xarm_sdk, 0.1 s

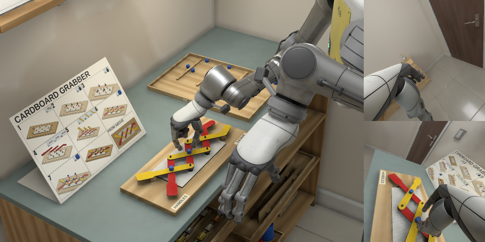R 509 -137 73, 0 0 -100, 94 33 0, 14, tips 15 29 134, 16 71 136, 7 47 76, -11 44 69. L 325 507 479, 0 -1 -100, -64 -76 1, 104, tips 9 10 133, 25 -112 135, 6 -113 135, -11 -113 131. Base. Camera 345 1254 1159, 10 -81 -58, -99 -10 -4
right.set_servo_cartesian([509.3, -136.8, 72.7, 179.9, 0.0, 109.1])
right.set_gripper_position(113)
right.move_thumb(15.0, 28.6, 133.9)
right.move_index(16.1, 70.6, 135.6)
right.move_middle(7.0, 46.6, 76.5)
right.move_ring(-11.0, 43.7, 68.7)
left.set_servo_cartesian([325.4, 507.3, 479.5, 179.7, -0.1, -40.1])
left.set_gripper_position(850)
left.move_thumb(8.8, 9.9, 133.1)
left.move_index(24.9, -112.5, 134.8)
left.move_middle(6.5, -112.6, 135.3)
left.move_ring(-11.4, -113.1, 131.3)
base.move(0.0, 0.0, 0.0)

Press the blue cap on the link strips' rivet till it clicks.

right.set_servo_cartesian([521.0, -133.9, 74.0, 179.9, 0.0, 109.1])
right.set_gripper_position(104)
right.move_thumb(15.4, 29.5, 134.6)
right.move_index(15.9, 71.3, 135.7)
right.move_middle(6.9, 46.2, 79.2)
right.move_ring(-11.0, 43.6, 70.4)
left.set_servo_cartesian([325.3, 507.5, 479.5, 179.7, -0.1, -40.1])
